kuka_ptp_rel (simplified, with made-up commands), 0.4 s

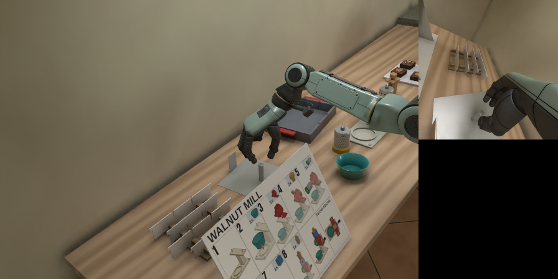R joints 5 9 90 30 -77 -55, 588 67 940, 0 0 -100, 66 75 0, 34, tips 20 29 149, 30 82 150, 8 82 149, -13 49 80. Torso joints 836. Base. Camera -20 924 1692, 58 -61 -54, -76 -64 -9

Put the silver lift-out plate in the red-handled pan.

PTP_REL {A1 -0.11, A2 0.10, A3 -1.51, A4 0.13, A5 1.27, A6 -0.62}
GRIP(34.3)
